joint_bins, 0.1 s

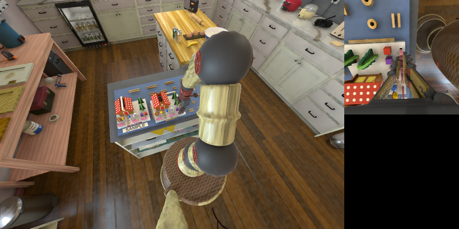R joints 35 -8 41 115 8 34 -111, 354 -195 80, 3 8 -100, -94 35 0, 6. Torso joints 221. Base. Camera 26 148 836, 39 -31 -87, -62 -79 0

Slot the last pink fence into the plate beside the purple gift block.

128 128 129 128 128 127 127 0 128 128 128 128
